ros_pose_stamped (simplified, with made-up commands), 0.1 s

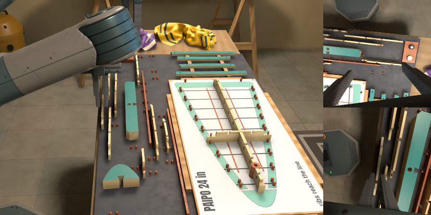R 472 -59 951, 0 0 -100, 97 -25 0, 14. L 639 174 1105, 0 0 -100, 0 100 0, 128. Base. Camera 280 -1061 1620, 31 77 -56, 94 -34 4
right_pose: {position: {x: 0.4715, y: -0.0586, z: 0.9508}, orientation: {x: 0.790, y: 0.614, z: 0.000, w: 0.001}}
right_gripper: {position: 0.0138}
left_pose: {position: {x: 0.6387, y: 0.1740, z: 1.1052}, orientation: {x: 0.000, y: -1.000, z: 0.000, w: 0.001}}
left_gripper: {position: 0.1280}
base: {forward: 0.0000, left: 0.0000, turn_left: 0.000}

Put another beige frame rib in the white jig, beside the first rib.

right_pose: {position: {x: 0.4716, y: -0.0586, z: 0.9300}, orientation: {x: 0.790, y: 0.614, z: 0.001, w: 0.001}}
left_pose: {position: {x: 0.6389, y: 0.1740, z: 1.1050}, orientation: {x: 0.000, y: -1.000, z: 0.000, w: 0.000}}
